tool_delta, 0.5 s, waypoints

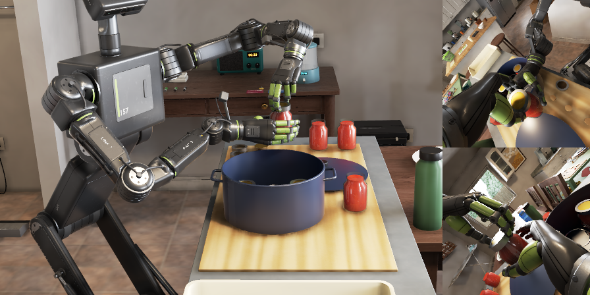R 154 608 1967, 69 9 72, 72 0 -70, 86, tips 15 -4 124, 21 98 125, 4 97 125, -12 98 121, -28 98 106. L 151 554 1967, -2 100 5, 48 -4 88, 50, tips 13 -14 124, 24 -80 126, 6 -79 125, -10 -43 56, -22 -41 51. Base. Camera 1634, -2 33 94, 100 5 0

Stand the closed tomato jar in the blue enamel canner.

R497518370490500501501i500500500m500500500r500500500l500499500 L508467497499500507485t506465491i498519497m500517495r500500500l501501501 B500500500
